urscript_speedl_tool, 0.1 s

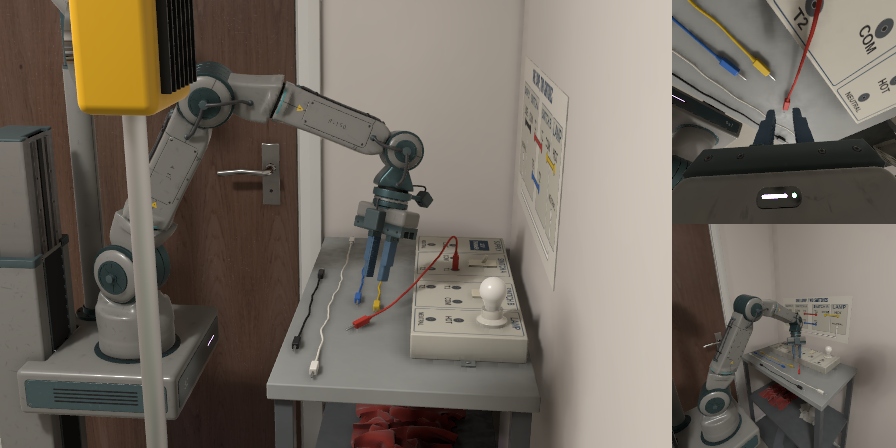R 72 530 1453, -20 96 -20, 72 0 -70, 24. Base. Camera 1482, 0 29 96, 100 0 0

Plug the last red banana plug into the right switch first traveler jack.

speedl(in_tool([-0.035, -0.012, 0.106, -0.11, -0.49, -0.40]), a=5)
rq_move(199)
set_base([0.000, 0.000, 0.00])
